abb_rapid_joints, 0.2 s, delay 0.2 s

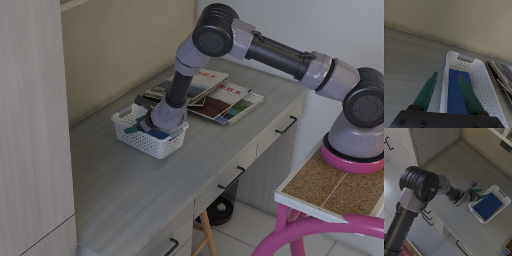R joints -25 66 -19 99 -159 36 -21, 965 -51 100, 78 -24 -58, -9 -96 27, 50. Camera -132 1379 1199, 44 -73 -52, -84 -54 5
MoveAbsJ [-24.5,65.7,-18.7,98.6,-159.1,36.3,-21.0], vmax, fine, tool0;
g_MoveTo 50.0;

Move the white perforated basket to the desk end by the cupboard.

MoveAbsJ [-22.5,70.0,-18.1,93.5,-159.5,35.7,-21.0], vmax, fine, tool0;
g_MoveTo 10.0;
